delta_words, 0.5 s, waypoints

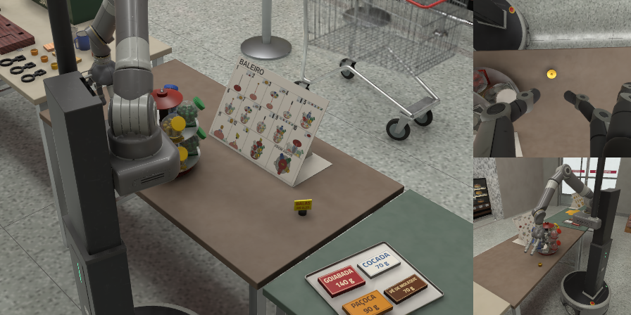R -479 1310 2195, -2 100 2, -60 -3 80, 45, tips 0 -35 176, 30 124 158, 0 33 178, -30 125 157. Base. Camera 1493, -1 58 82, 100 1 0

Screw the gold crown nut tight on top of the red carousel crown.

R left 2 down 156 away 3 tipaway 1 close 1t500500500i500501499m500501500r500500500
